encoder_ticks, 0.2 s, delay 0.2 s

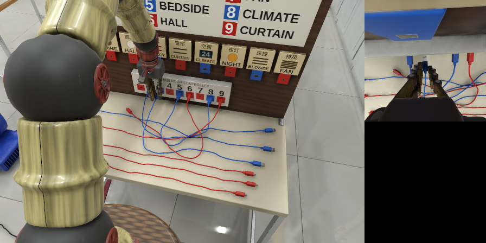R joints -6 38 28 74 -3 33 13, 722 73 102, 12 -1 -99, -7 -100 0, 15. Torso joints 313. Camera -42 -175 820, 66 12 -74, 17 -99 -1
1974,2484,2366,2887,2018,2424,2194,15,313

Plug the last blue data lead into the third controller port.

1977,2498,2359,2870,2020,2434,2190,0,313
